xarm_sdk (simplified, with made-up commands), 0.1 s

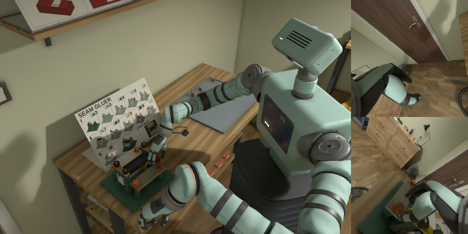R 481 -153 136, 0 0 -100, 83 56 0, 35, tips 12 16 105, 20 63 105, 6 63 105. L 558 233 292, 0 1 -100, -100 0 0, 20, tips 13 -16 104, 12 -62 105, 5 -36 62. Base. Camera 597 663 992, -18 -77 -61, -97 23 0
right.set_servo_cartesian([481.0, -152.5, 135.7, 179.9, -0.2, 124.1])
right.set_gripper_position(368)
right.move_thumb(12.3, 15.7, 104.6)
right.move_index(20.5, 63.3, 105.4)
right.move_middle(5.7, 63.0, 105.2)
left.set_servo_cartesian([557.8, 233.1, 292.1, 179.9, 0.4, -90.0])
left.set_gripper_position(214)
left.move_thumb(12.9, -16.4, 104.1)
left.move_index(12.5, -62.2, 104.8)
left.move_middle(5.2, -36.4, 61.9)
base.move(0.0, 0.0, 0.0)

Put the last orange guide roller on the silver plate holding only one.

right.set_servo_cartesian([481.2, -152.2, 179.1, 180.0, -0.2, 123.1])
right.set_gripper_position(670)
right.move_thumb(12.3, -0.3, 104.6)
right.move_index(19.5, 79.3, 105.4)
right.move_middle(5.7, 79.0, 105.2)
left.set_servo_cartesian([557.6, 233.3, 292.1, 179.9, 0.3, -90.0])
left.set_gripper_position(213)
left.move_thumb(12.8, -16.5, 104.1)
left.move_index(12.4, -62.0, 104.8)
left.move_middle(5.2, -36.3, 61.8)
